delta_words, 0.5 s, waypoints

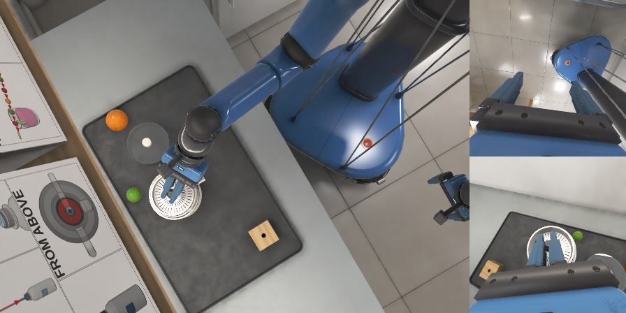R -144 1162 28, -38 66 -64, -86 1 52, 12. L 561 1298 23, -1 100 -3, -46 2 89, 94. Base. Camera 1354, 1 99 10, 100 -1 0

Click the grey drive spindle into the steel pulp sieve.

R right 1 down 34 tipaway 0 close 12 L right 0 B500500500
